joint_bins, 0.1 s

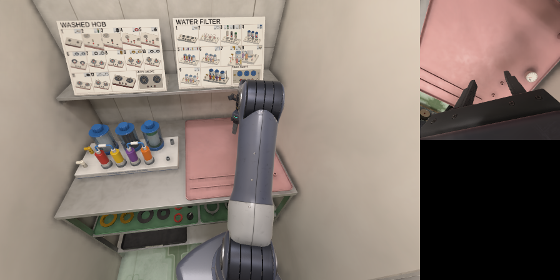R joints 32 50 57 4 71 -62, 558 -298 168, 6 3 -100, 48 -88 0, 64. Torso joints 509. Base. Camera 15 118 738, 64 -30 -70, -43 -90 0

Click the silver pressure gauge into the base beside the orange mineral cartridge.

135 134 121 129 128 128 148 128 128 128 128
